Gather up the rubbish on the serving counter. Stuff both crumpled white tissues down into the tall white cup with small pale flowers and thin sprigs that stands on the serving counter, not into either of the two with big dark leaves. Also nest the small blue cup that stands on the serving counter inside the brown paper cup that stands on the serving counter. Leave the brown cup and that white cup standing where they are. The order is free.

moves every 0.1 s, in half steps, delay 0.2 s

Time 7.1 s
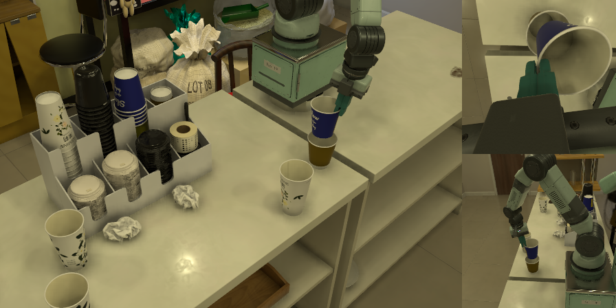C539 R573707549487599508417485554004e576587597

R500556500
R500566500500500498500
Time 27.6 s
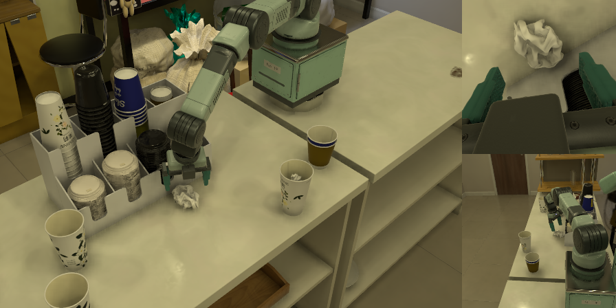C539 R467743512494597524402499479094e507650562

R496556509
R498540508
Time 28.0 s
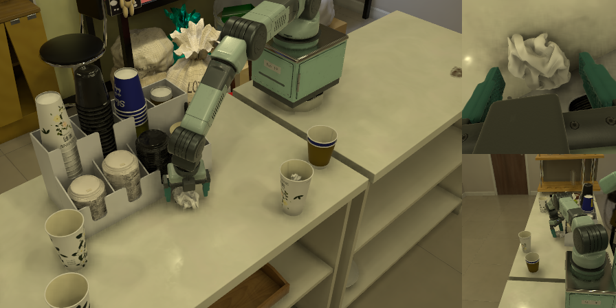C539 R466755514494597524402499479094e506658562

hold
hold
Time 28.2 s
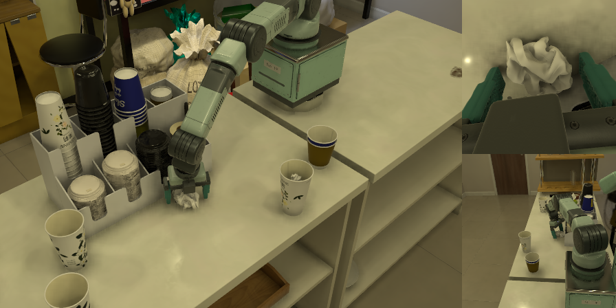C539 R466755515494597524402499479094e506658562

R500500500500500500460
R500500500500500500460
R500500500500500500460
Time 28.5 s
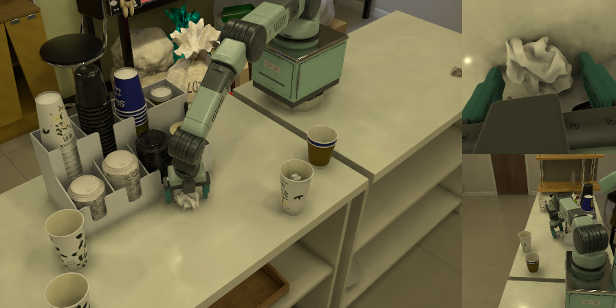C539 R466755515494597524402499479092e506658562

R500500500500500500460
R500500500500500500490
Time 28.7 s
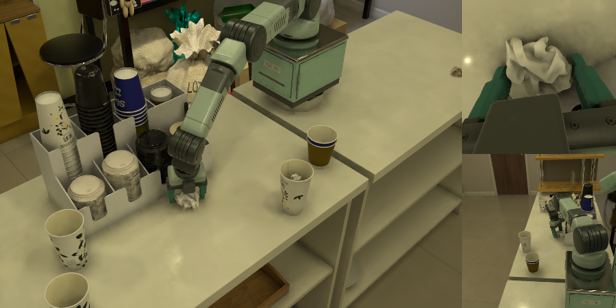C539 R466755515494597524402499479063e506658562

R500500500500500500490
R500500500500500500490
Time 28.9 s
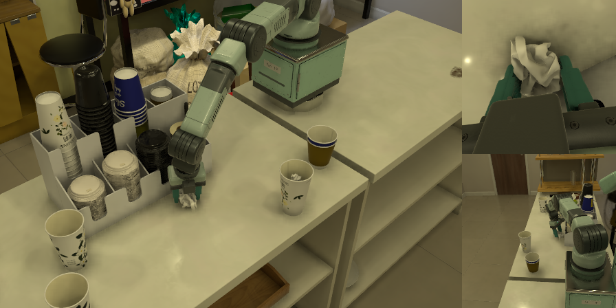C539 R466755515494597524402499479037e506658562

R500500500500500500490
R500500500500500500490
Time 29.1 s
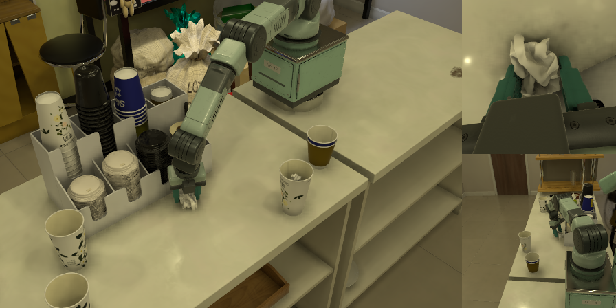C539 R466755515494597524402499479043e506658562

R500500500500500500490
R500500500500500500490
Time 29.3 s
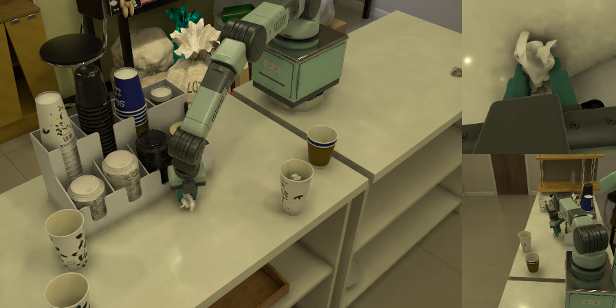C539 R466755515494597524402499479036e506658562

R500500500500500500490
R500500500500500500491
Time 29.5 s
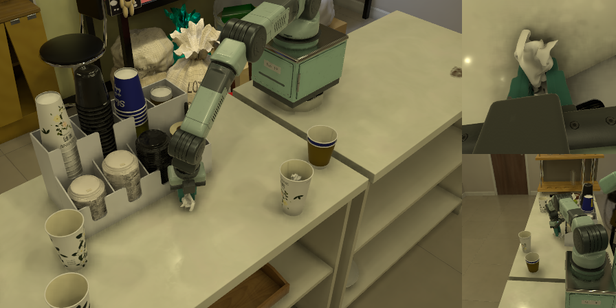C539 R466755515494597524402499479018e506658562

R500500500500500500491
R500500500500500500490
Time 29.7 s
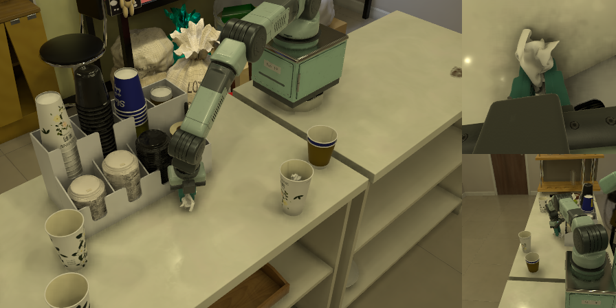C539 R466755515494597524402499479024e506658562

R500500500500500500495
R500500500500500500495
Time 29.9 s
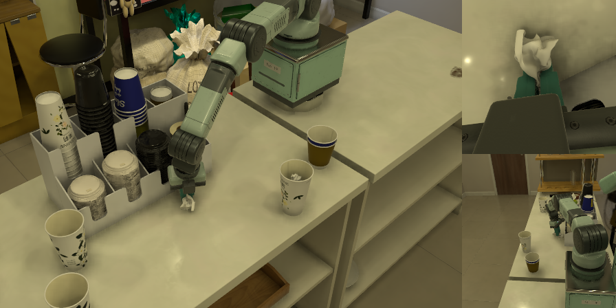C539 R466755515494597524402499479009e506658562

R500500500500500500493
R500500500500500500494
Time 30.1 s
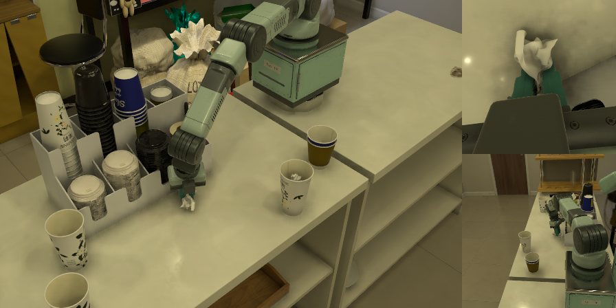C539 R466755515494597524402499479011e506658562

hold
R502488499
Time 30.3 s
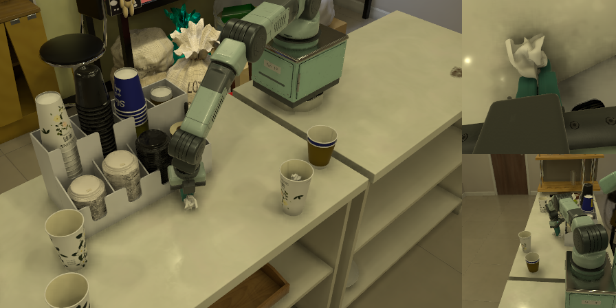C539 R466755515494597524402499479006e506658562

R510468494498500500500
R525446489
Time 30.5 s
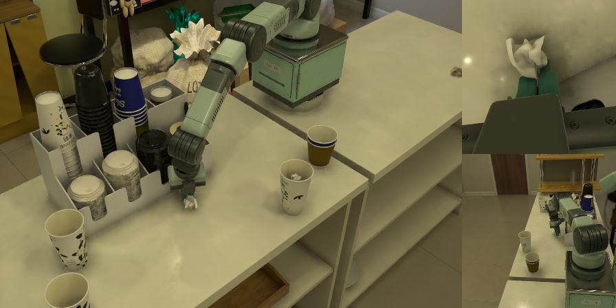C539 R466755515494597524402499479006e506657562

R546432488498500500500
R564428488496500499500
